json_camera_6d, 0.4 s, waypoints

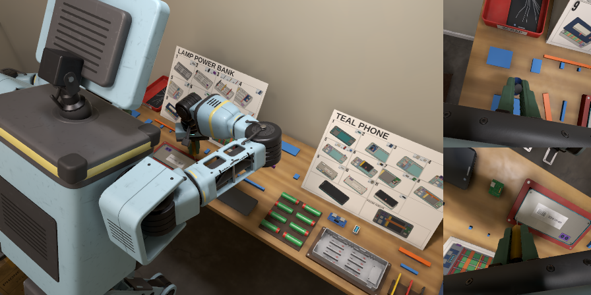R -98 9 1316, 1 66 75, -100 6 -4, 13. L -377 -146 1463, 26 34 90, 81 43 -39, 10. Base. Camera 1075, -1 -67 -75
{"right": {"position": [-0.098, 0.009, 1.316], "rotation": [0.074, 0.748, -0.659, -0.997, 0.060, -0.043], "gripper": 0.013}, "left": {"position": [-0.377, -0.146, 1.463], "rotation": [0.522, -0.838, 0.161, 0.812, 0.430, -0.395], "gripper": 0.010}, "base": [0.000, 0.000, 0.000]}

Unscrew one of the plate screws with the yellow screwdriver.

{"right": {"position": [-0.098, 0.007, 1.314], "rotation": [-0.328, 0.709, -0.624, -0.945, -0.242, 0.222], "gripper": 0.000}, "left": {"position": [-0.377, -0.147, 1.463], "rotation": [0.522, -0.837, 0.162, 0.812, 0.430, -0.395], "gripper": 0.000}, "base": [0.000, 0.000, 0.000]}
